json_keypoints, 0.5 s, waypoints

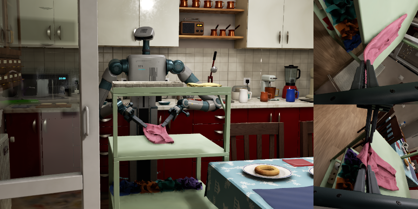R 380 -63 853, 44 72 -54, 77 0 63, 4. L 380 67 852, 46 -69 -55, 78 1 63, 5. Base. Camera 2793 -467 1301, -97 20 -12, 20 98 1
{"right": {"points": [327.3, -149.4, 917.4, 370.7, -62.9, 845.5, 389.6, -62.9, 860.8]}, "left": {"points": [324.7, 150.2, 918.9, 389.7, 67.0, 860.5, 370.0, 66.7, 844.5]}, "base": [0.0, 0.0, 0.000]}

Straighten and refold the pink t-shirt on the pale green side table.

{"right": {"points": [342.4, -149.6, 952.9, 362.4, -63.2, 871.5, 381.1, -63.2, 878.6]}, "left": {"points": [339.9, 150.2, 955.2, 380.6, 66.9, 878.3, 361.5, 66.8, 871.1]}, "base": [0.0, 0.1, 0.000]}
